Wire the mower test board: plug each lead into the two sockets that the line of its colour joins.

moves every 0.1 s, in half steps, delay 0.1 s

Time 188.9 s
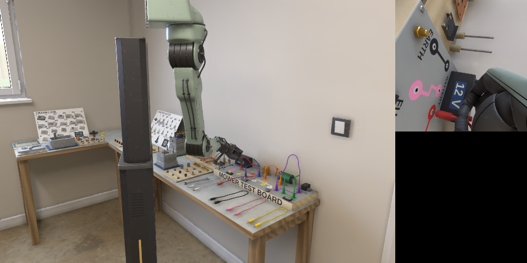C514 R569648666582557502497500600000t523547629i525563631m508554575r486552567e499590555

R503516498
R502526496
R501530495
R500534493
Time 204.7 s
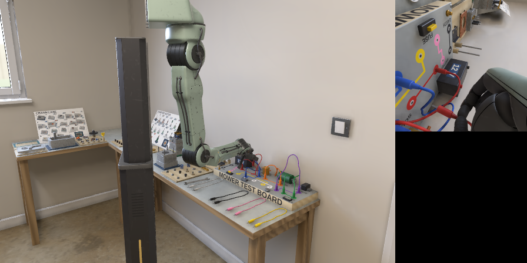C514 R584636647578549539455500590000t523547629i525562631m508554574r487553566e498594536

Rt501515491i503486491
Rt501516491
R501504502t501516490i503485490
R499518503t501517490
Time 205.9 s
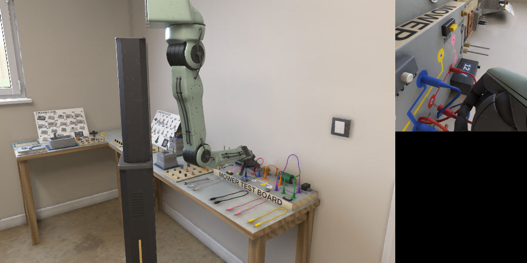C514 R586645643578549539455500589000t523547629i525562631m508554575r487552567e499594536

R494500509t502521486i504481486
R489500513
R491500512t502522486i504480486
R495500508i504480485
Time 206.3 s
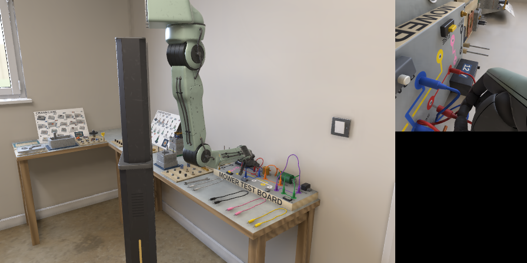C514 R585645646578549539455500590000t523547629i526562631m508554575r487552567e499594536

Rt503523485
Ri505479484
Rt503523484
Rt503524484i505478484
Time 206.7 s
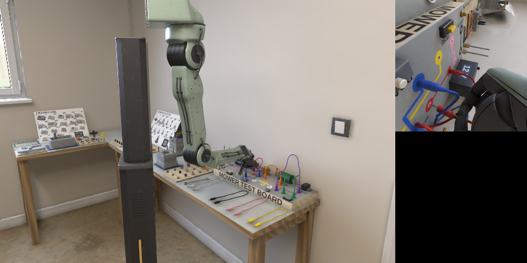C514 R585645646578549539455500590000t523548629i525562631m508554575r487552567e499594536

Ri505478483
Rt503525483i505477483
R502500499i505477482
Rt503525482
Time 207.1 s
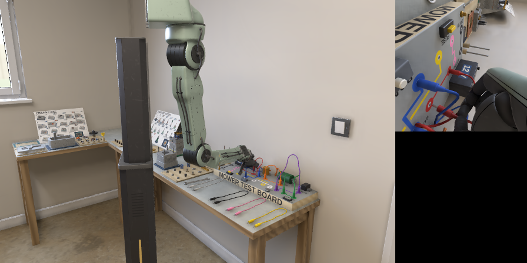C514 R585646646578549539455500590000t523548629i525562631m508554575r487552567e499594536

R503500501
R501502502
R500504500
R499506498
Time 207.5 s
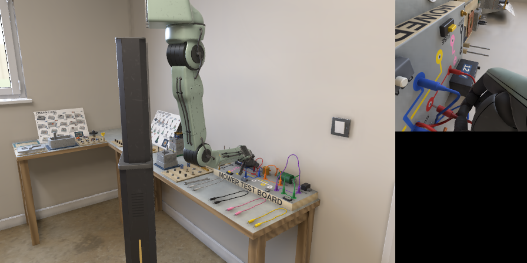C514 R585646646578549539455500590000t523548629i526562631m508554575r487552567e499593537

R500508500
R500506500
R497504502
R493504504
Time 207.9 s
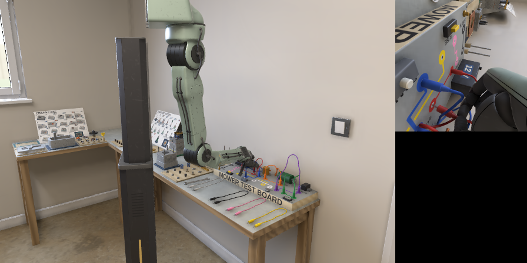C514 R585647646578549539455500590000t523548629i526562631m508554575r487552567e499593537

R491504505
R492504507
hold
hold
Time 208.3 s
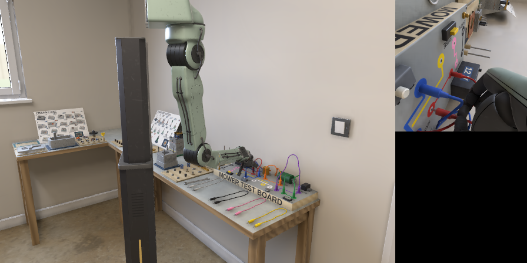C514 R583647648578549539455500590000t523548629i526562631m508554575r487552567e499593537

hold
R501516497
R502528496
R502532496
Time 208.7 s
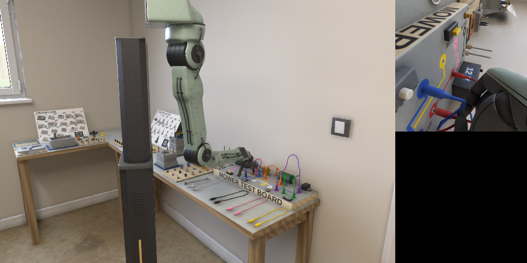C514 R584649647578548539456500590000t523548629i525562630m508554575r487552567e500593538

R501538495
R500530496
hold
R498522497
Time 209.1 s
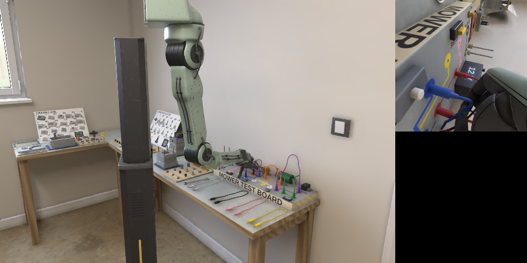C514 R584650647578548539456499590000t523548629i525562630m508554575r487552567e500593539

R496512498
R496506500
R497498502
hold
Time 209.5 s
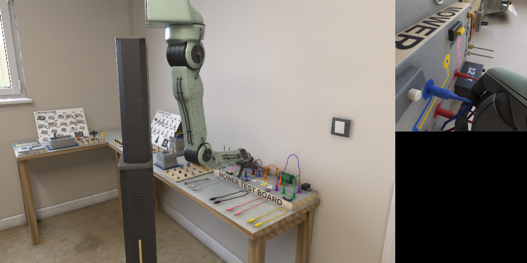C514 R584650647578549539455500590000t523548629i526562630m508554575r487552567e500593538

R500498500
Ri505477482
hold
Rt503522485i505480485
Rt502518489i504483489m500500498r500501498
R499498498t502516490i503485490m500500499r500501499
R497498499t500507494i501495495m500499505r500498505
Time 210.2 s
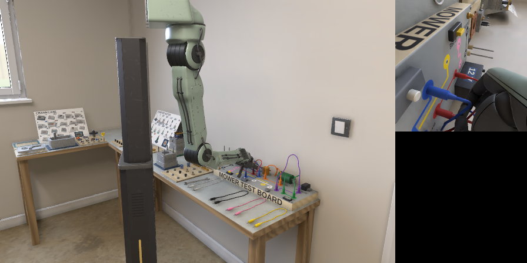C514 R584650647578549539455500590000t523548629i525562631m508555574r487552566e500593538

R496498498t499496498i499507499m500496510r500498509
R493498497t500492499i499511500m500499510r500497511
R487498494t500491500i499511500m500500506r500498508
R479498489t500495501i499506501m500500503r500499505
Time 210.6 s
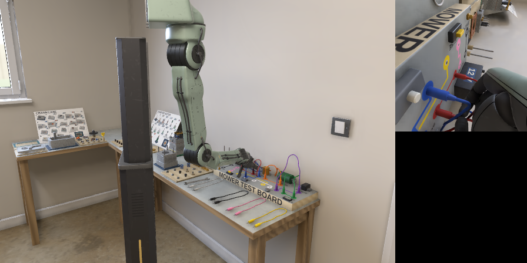C514 R582650647578549539455500590003t523540628i524572630m508552585r487549578e498594536

R479482489499498505500m499500505
R487456494494496513500i500499500
R491438496489494521500i500499500
R488426496486494527500
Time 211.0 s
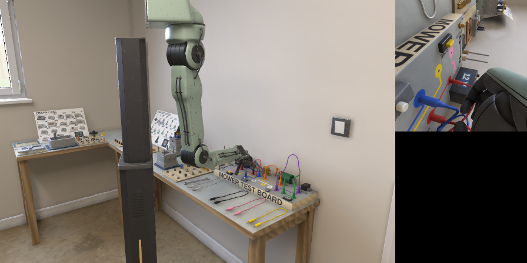C514 R578643645574555539453500588005t522539629i524574631m508552589r487549580e496594534

R480422494484496531500
R457434487479496534500
R433448482475496539500
R412474479474496542500
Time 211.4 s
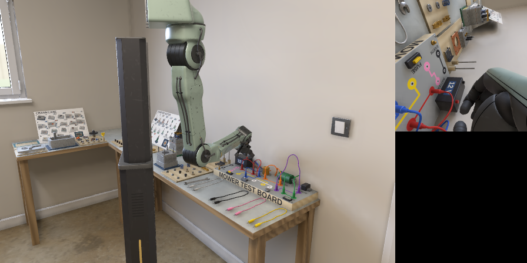C514 R570629642556576532450500587005t522539629i524574631m508552590r487549580e499593537

R399498477472496543500
R394522476471496541500
R393534478473496540500
R393544481476496541500
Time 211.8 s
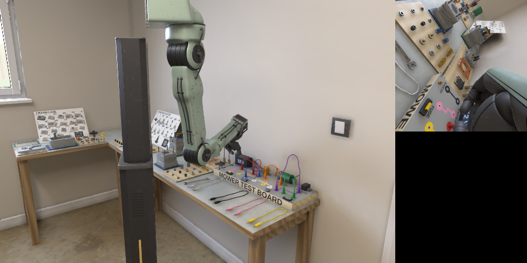C514 R544632636526595514448502585005t522539629i524574631m508552590r487549580e498593538

R394552483476494541500
R396556484476494541500
R400560486476496541500
R401564488476496541500
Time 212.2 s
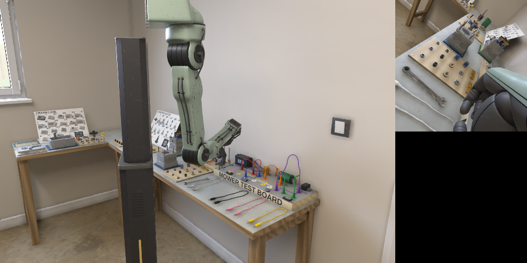C514 R523642632501600498444502583005t522539629i524574631m508552590r487549580e497593539

R404568488476494541500
R415570491476496538500
R429570492479498534500
R449560493484498528500
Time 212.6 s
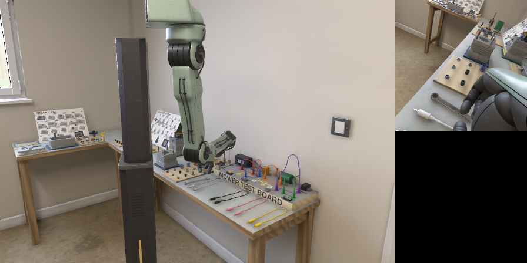C514 R502657628474594479441502581005t522539629i524574631m508552590r487549580e499592545

R467542496489498521500
R483524499
R495508499499500503500
hold
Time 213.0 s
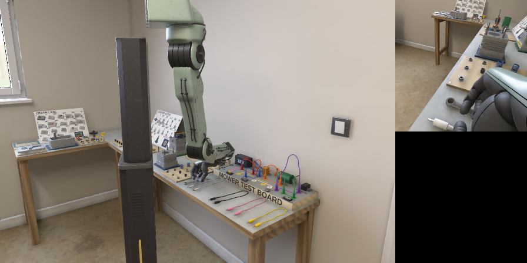C514 R495665627463588472440500580005t522539629i524574631m508552590r487549580e501591549

hold
R500510496
R500522493
R500526493
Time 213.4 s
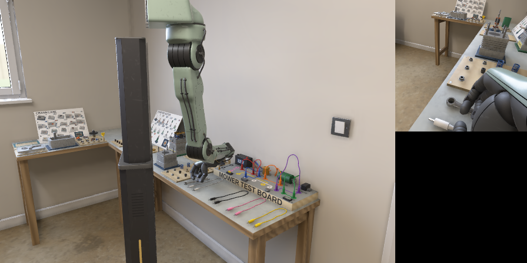C514 R495666627463588472440500580005t522539629i524574631m508552590r487549580e501591549

R501524497
R502522499
R500518500
R500510500500500500500
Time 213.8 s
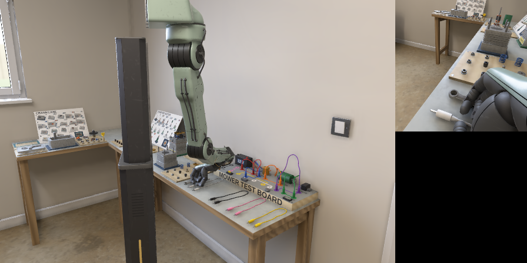C514 R496671626462588472440500580005t522539629i524574631m508552590r487549579e502591550

hold
hold
Rt500501500i500498500
Rt500504500i501495500
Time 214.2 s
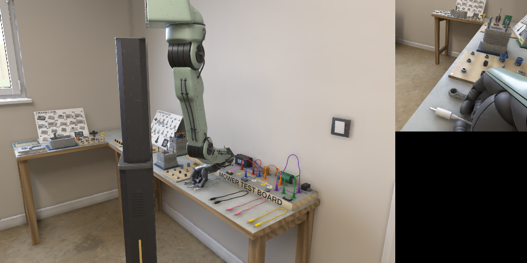C514 R496672626463589473440499580004t523539628i524573631m508552590r486548579e502591550

hold
Rt499504500i500495500
Rt499503500i500495500
Rt499503500i500495500
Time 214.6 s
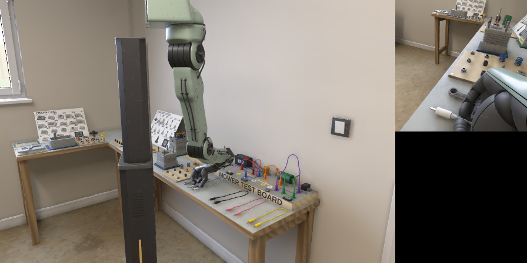C514 R496672626463589473440499580000t523543628i524568631m508552590r486548579e502591550

Rt500503500i501495499
R498504501t500504500i501495499
R497490499i501495499
R497476499t499504500
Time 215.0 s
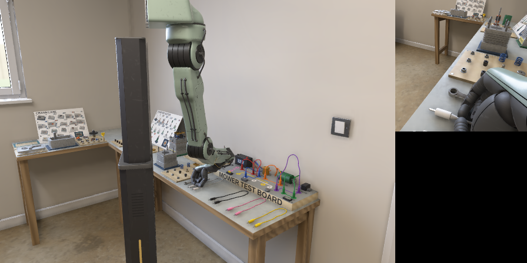C514 R496671626463589473440500580000t523545629i525564631m508552590r487548579e501591549

R500468500t499501499i500498499
R500468500t500505497i501494496m500500498r500500498
R499480498t501509495i502491494m500499496r500500496
Rt501510495i502490494
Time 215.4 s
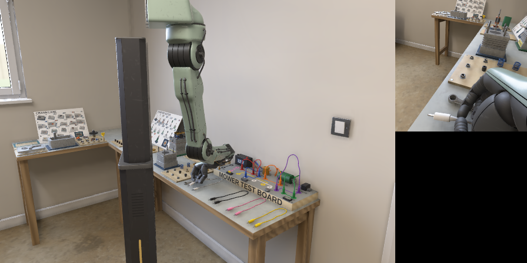C514 R496665626463589472440500580000t523546629i525563631m508552589r487549578e500592548

Rm500500496r500500496
Rm501500496r500500497
Rm501500496r500500497
Rm500500496r500501497
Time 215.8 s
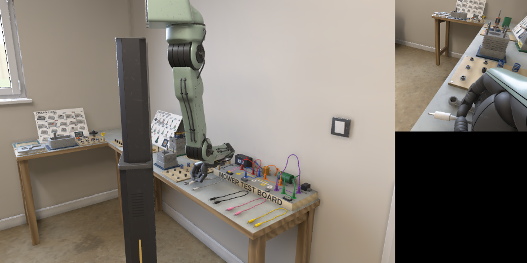C514 R495665626463588472440500580000t523546629i526563632m508552583r487549574e500592548

R502496499t501512494i502488492m500500496r500501497
R509480499506502491500t502519488i503481486m500501497
R521460499512502481500t504525484i506476482m500501498r500501498
R536446497514504473500m500501498r500501498
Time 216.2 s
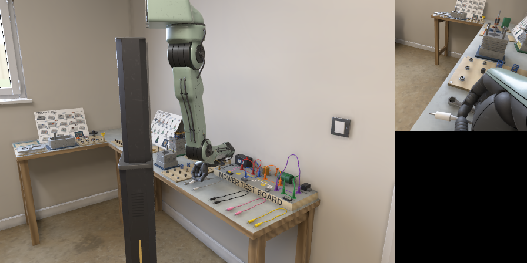C514 R497662626467591475441500581000t523547628i525563631m508552579r487550570e498593543

R550442493518506468500t504525484i506476482m500501498r500501498
R566444493520506464500m500501498r500501498
R583448494523506460500i506476481
R595456494523506458500
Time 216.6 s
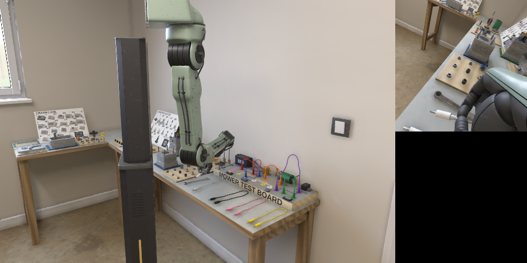C514 R511650626490599491445503584000t523547629i525562631m508554576r487551568e493594533

R601462493523506458500
R605468492523506458500
R608474493522508456500
R609478495524508455500
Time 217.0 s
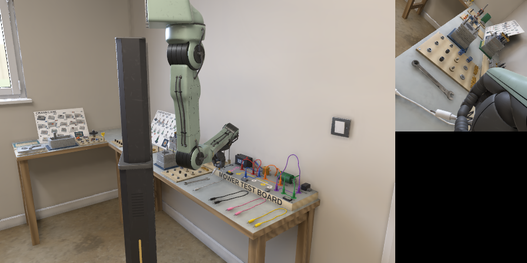C514 R535641625521597509451503587000t523547629i525562631m508554576r487551567e490595527

R608482493524506455500
R610490492524508455500
R607500491524508455500
R599512494524508455500
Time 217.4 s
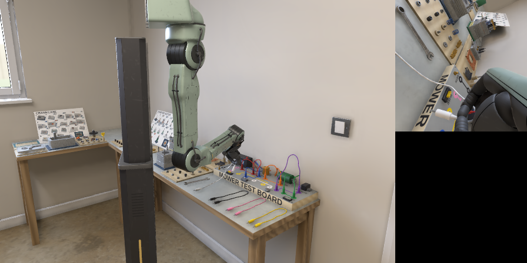C514 R560637624552582523457502590000t523547629i525562631m508554576r487551567e487595524

R590526494522508456500
R569536493519508462500
R544538495513506471500
R523528495507506481500
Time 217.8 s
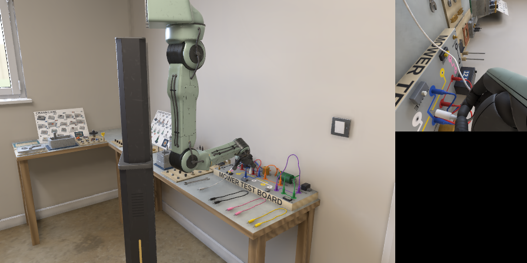C514 R579642623575558531462500592000t523547629i525562631m508554576r487551567e485595523

R508514498
hold
hold
hold
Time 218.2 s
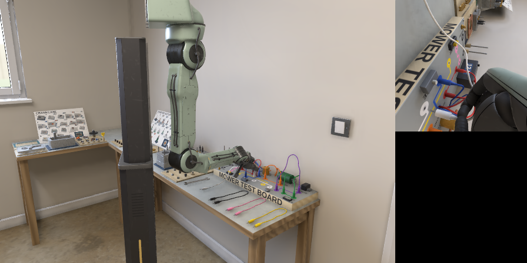C514 R580644623578555531464500593000t523547629i525562631m508554576r487551567e485595522

R500504500
R501508502
R501508502
R500508500
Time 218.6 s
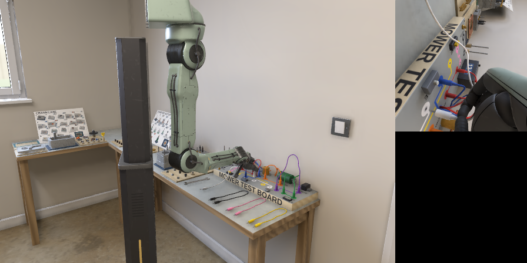C514 R580645623578555531464500593000t523547629i525562631m508554576r487551567e485595523

R500508500
R500508500
R500510500
R500510500
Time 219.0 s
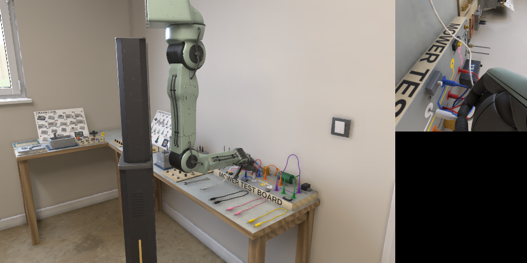C514 R580647623578555531464500593000t523547629i525562631m508554576r487551567e486595523

R500506500
hold
hold
R501516497
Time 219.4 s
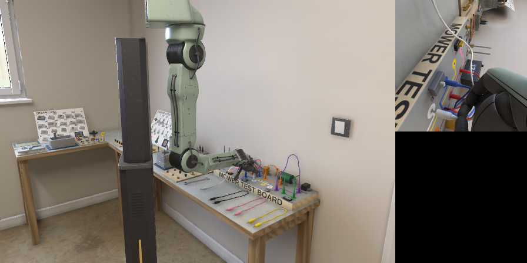C514 R580648623578555531464500593000t523547629i525562631m508554576r487551567e486595523

R501528497
R501532497
R499534494
R499532494
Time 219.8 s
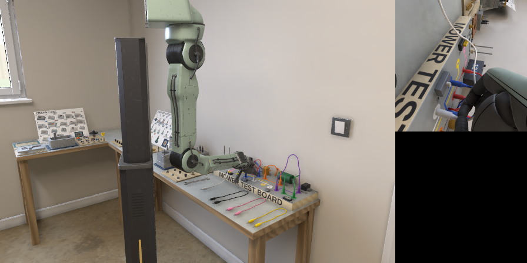C514 R580650623578554531464499593000t523547628i525563631m508554576r487551567e486594524

R500530496
R498522497
R497514499
R497506499
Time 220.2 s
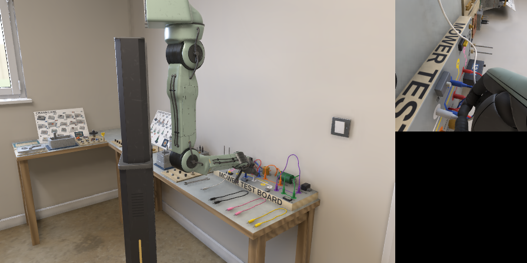C514 R580650623578555531464499593000t523547628i525562631m508554576r487551567e486595524

R497500499
R498498501
hold
Rt503521487i505479485m500501499r500501499
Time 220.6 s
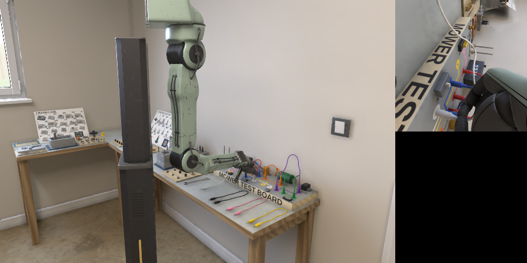C514 R580650623578555531464500593000t523547628i525562631m508554576r487551567e486595523

Rt502518490i504483488m500501497r500501498
Rt502515491i504485489
R497500499t501510494i502491493m500499502r500499502
R496500498t500500498i500502497m500499507r500497509
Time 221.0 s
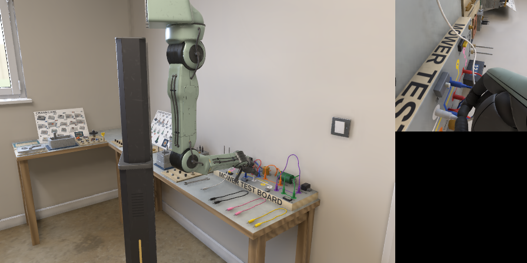C514 R580650623578555531464500593000t523547629i525563631m508554574r487552566e486595523

R496500498t500493500i499510499m500496512r500497512
R493500497t500492501i499510500m500499512
R482496494t500493501i499508501r500499506
R473492491498498501500t500497500i500503500
